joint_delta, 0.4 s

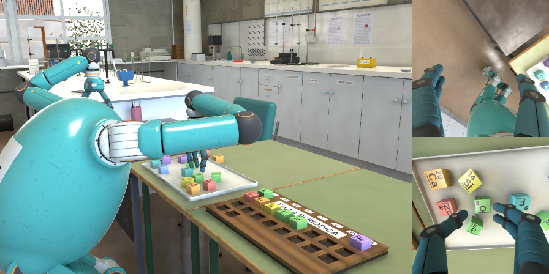R joints 116 54 -63 120 97 -99 8, 415 -64 829, 1 -1 -100, 8 100 -1, 45, tips 0 -31 146, 12 30 146, -12 30 146. L joints 128 146 -61 127 -56 116 -28, 221 462 978, -1 1 -100, 69 -72 -1, 126, tips 0 75 145, 12 -74 147, -12 -74 147. Torso joints 298. Base. Camera -267 -1229 1251, 51 83 -23, 85 -53 -2

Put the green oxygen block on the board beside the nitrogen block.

R498493500499496505498499t500500500i500500500m500500500 L500500500500500500499500
